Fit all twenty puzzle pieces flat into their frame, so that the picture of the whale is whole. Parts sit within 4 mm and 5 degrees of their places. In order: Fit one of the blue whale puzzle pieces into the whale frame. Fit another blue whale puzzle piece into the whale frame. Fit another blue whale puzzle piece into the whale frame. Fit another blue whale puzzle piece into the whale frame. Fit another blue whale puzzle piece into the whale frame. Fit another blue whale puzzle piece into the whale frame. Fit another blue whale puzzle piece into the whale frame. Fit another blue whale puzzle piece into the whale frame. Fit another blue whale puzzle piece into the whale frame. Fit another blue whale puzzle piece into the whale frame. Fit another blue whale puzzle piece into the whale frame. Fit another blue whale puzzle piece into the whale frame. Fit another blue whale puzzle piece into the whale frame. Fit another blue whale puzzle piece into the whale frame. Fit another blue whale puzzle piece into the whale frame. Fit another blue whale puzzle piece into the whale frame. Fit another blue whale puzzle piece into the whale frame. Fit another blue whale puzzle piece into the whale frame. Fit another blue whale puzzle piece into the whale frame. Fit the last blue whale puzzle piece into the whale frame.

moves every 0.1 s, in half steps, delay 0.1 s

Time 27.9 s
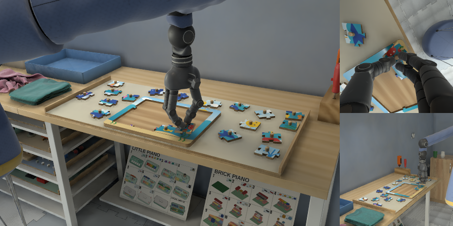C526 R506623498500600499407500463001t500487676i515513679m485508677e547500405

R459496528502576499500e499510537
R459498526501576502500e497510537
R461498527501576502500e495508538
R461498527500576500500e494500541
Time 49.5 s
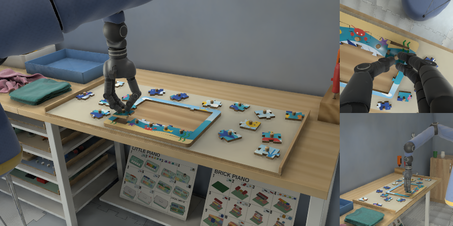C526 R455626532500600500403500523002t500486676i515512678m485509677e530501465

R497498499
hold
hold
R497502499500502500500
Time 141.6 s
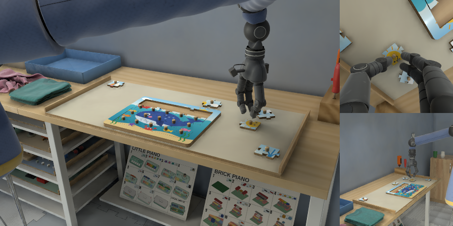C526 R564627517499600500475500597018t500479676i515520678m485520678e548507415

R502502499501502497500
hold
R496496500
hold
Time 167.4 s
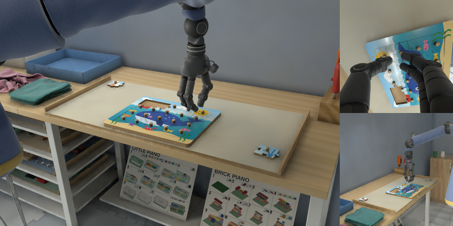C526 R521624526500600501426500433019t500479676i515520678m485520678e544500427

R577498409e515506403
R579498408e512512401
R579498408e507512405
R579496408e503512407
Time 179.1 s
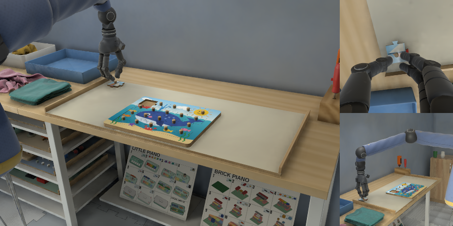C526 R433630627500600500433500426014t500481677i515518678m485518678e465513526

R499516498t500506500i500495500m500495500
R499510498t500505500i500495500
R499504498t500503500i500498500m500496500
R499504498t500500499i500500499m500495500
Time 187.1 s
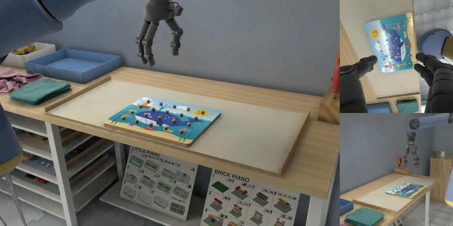C526 R493578524500600501429501429096t500440677i515558678m485558678e535473426

hold
hold
hold
R499498498
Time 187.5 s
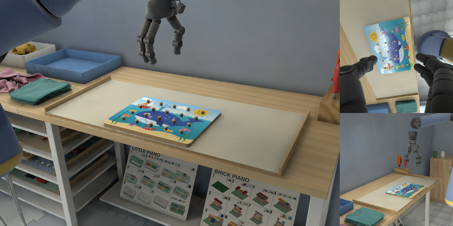C526 R493576521500600500429500429096t500440677i515558678m485558678e534469423

hold
hold
R497496499
hold
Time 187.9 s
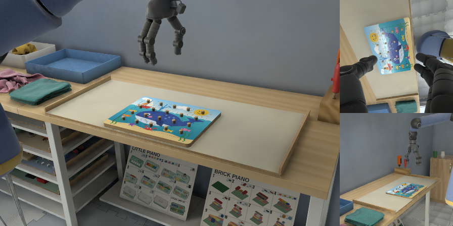C526 R494576521500600500429500429096t500440677i515558678m485558678e534469423

R497498499
hold
hold
hold
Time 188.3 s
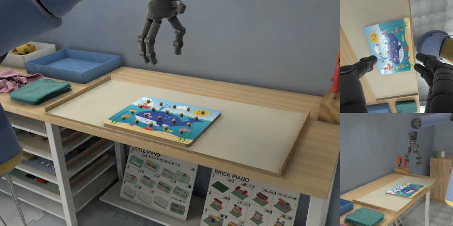C526 R494576521500600500429500429096t500440677i515558678m485558678e534469423

hold
hold
hold
hold
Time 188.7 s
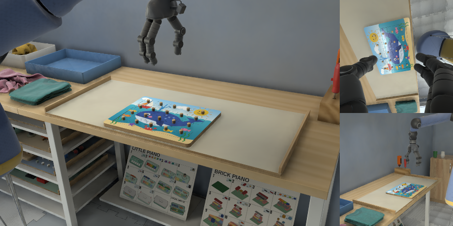C526 R494576521500600500429500429096t500440677i515558678m485558678e534469423

done
